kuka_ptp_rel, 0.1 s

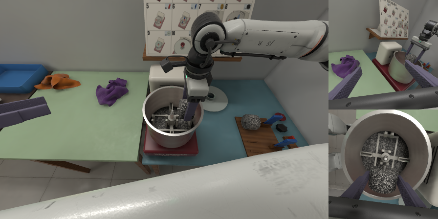R joints 93 42 -89 118 -86 91 -3, 383 -147 229, 0 1 -100, 98 -20 -1, 79. L joints -19 49 43 125 -66 73 -16, 389 276 346, 51 -79 -34, -66 -62 42, 128. Torso joints 378. Base. Camera 142 -14 596, 56 -11 -82, -19 -98 0

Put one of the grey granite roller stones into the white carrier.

R: PTP_REL {A1 -0.54, A2 0.06, A3 -0.35, A4 0.17, A5 -0.69, A6 -0.45, A7 0.09}
R: GRIP(69.2)
L: PTP_REL {A1 -0.03, A2 -0.05, A3 -0.01, A4 0.03, A5 -0.03, A6 -0.01, A7 -0.03}
